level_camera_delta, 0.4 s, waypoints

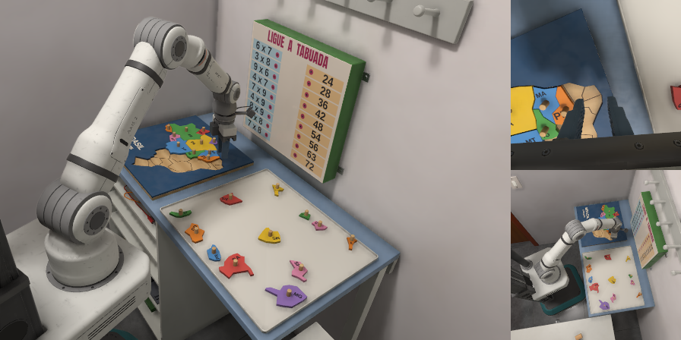R -34 740 1163, 1 100 0, 38 0 -92, 30. Camera 1580, 6 57 82, 99 -10 0

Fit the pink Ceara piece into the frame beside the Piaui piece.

R629499395500520500500
